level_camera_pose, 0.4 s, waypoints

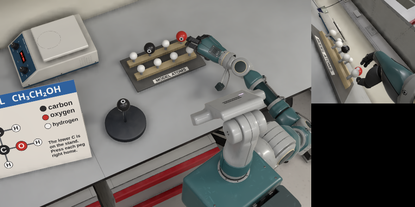R 128 1442 1231, -45 57 68, -68 -72 15, 42, tips 15 18 124, 24 75 125, 6 75 125, -10 40 66, -21 39 60. Camera 1528, -1 83 56, 100 1 0
R532861558455557568432428515042t500500500i500500500m500500500r500500500l500500500

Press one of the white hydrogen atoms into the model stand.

R531865560455557568432428515042r500500501
